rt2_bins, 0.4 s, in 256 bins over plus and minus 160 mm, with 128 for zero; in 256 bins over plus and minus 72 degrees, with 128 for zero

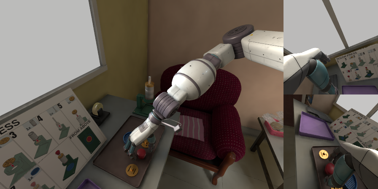R 532 -370 38, 0 0 -100, 89 46 0, 58, tips 21 19 153, 34 97 154, 9 97 154. L 761 -54 503, 0 0 -100, -100 0 0, 119, tips 22 14 152, 30 -130 154, 6 -130 154. Camera 473 1 584, 12 -84 -53, -99 -14 -1

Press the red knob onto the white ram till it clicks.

0 128 127 128 128 128 128 169 128 137 128 128 120 128 128 120 128 128 128 128 128 128 128 0 128 128 128 128 128 128 128 128 128
